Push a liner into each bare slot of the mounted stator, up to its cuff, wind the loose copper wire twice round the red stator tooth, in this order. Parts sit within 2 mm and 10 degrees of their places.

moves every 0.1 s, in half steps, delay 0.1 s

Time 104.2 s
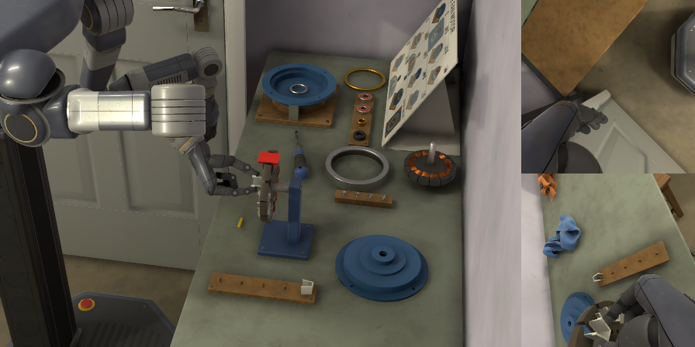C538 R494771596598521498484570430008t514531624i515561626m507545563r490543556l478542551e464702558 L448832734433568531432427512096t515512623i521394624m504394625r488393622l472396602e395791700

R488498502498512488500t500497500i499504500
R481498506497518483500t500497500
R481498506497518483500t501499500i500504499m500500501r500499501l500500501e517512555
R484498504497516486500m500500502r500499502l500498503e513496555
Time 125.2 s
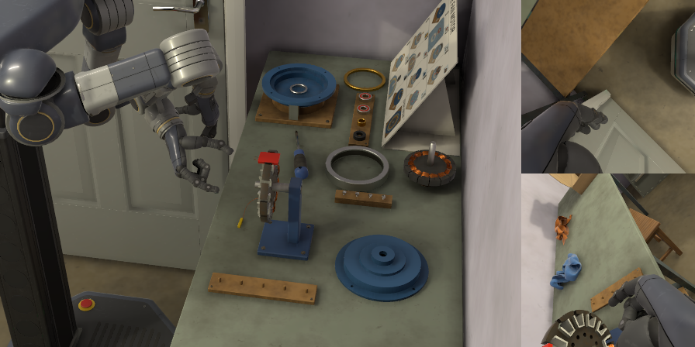C538 R477771606594519473467556424046t515506621i515590624m506544574r490540566l479539559e467699594 L448832734433568530432428512096t515512623i521394624m504394625r488393622l472396602e395791700

R482530517574556472500t500511490i501490488
R488526516572560473500t500511497i501490495
R493524516570564474500t501512499i501491499
R496524514568566473500t500503500i500497499e502514442
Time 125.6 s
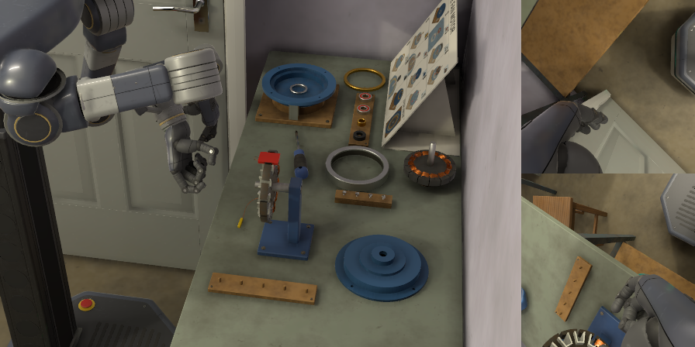C538 R473778609581523447463591483023t516521606i516574608m506544574r490540566l479539559e468703585 L449832734433568530432427512096t515512623i521394624m504394625r488393622l472396602e395791700

R498522513564568475500t501509496i502490495m500500498r500500498l500501499e498510439
R500522512563570478500t500499500i500495500m500500501r500499500l500500501
R503522510562572479500t500499501i500497502m500500501r500500501e493540426
R504520507560574480500t500499502r500500501
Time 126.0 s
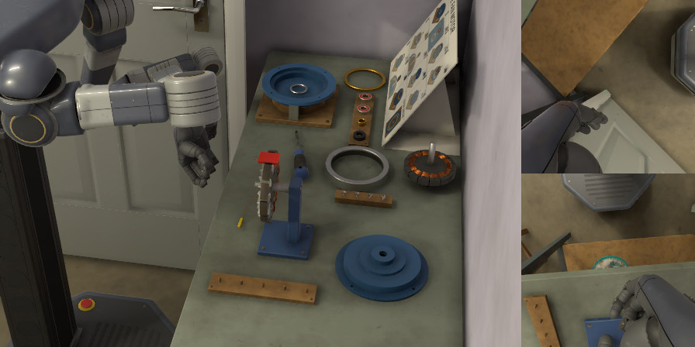C538 R472784612553543427487589544009t517530605i518564605m506544573r490540565l478539559e468707572 L448832734433568530432427512096t515512623i521394624m504394625r488393622l472396602e395791700

R506520506559574483500t501506498i501493498m500500499r500500499l501500499
R507520505559576483500t502517492i503484491m500500497r500500497l501500497
R508520502557578484500t500500501i500501500m500500501r500500501l501500500e471542429
R507520501556576485500t500495503m500500502r500500501l500500501
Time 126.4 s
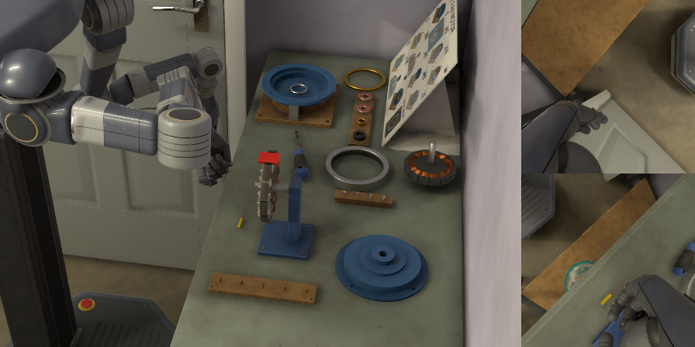C538 R472790614519572433533560573001t518535604i519557604m506544573r490540565l479539559e465717554 L449832734433568530432427512096t515512623i521394624m504394625r488393622l472396602e395791700

R509522500557576486500m500500502
R509524500558578485500
R511526499558578485500
R511528499557576486500e429592451
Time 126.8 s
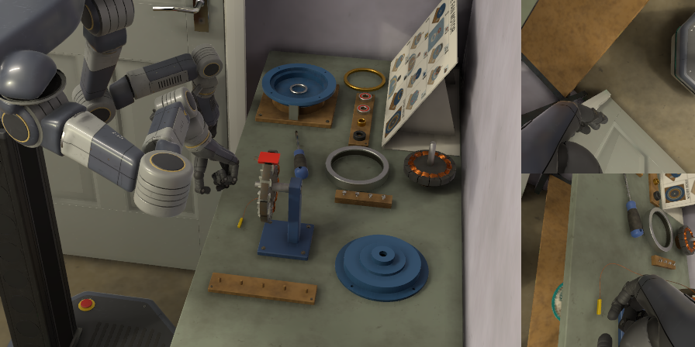C538 R474796615497594466578524558009t518530606i518564607m506544574r490540566l479539559e455731539 L449832734433568530432427512096t515512623i521394624m504394625r488393622l472396602e395792700

R514532497558576485500e416598460
R517538497558574485500e405606473
R527546499555566487500e404604492
R534550499546556488500e414588507
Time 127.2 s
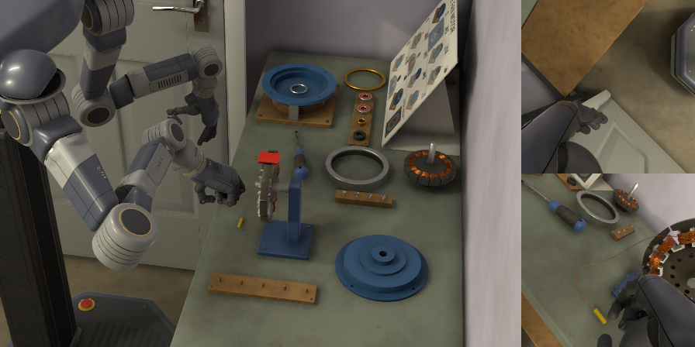C538 R477803617499599512599499510009t518530607i518564607m506544574r490540566l479539560e437753530 L448832734433568530432427512096t515512623i521394624m504394625r488393622l472396602e395791700

R533544497529538491500
R528532496513518495500
R516518496
R503506498500502500500
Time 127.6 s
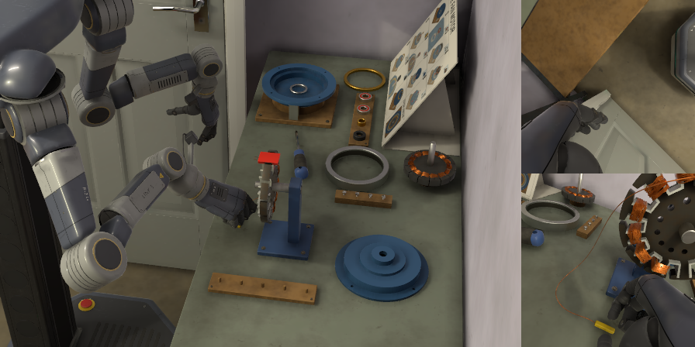C538 R485812617512593534598495480009t518530607i518564607m506544574r490540566l479539560e424766532 L448832734433568531432427512096t515512623i521394624m504394625r488393622l472396602e395791700

hold
hold
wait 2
R500498500
hold
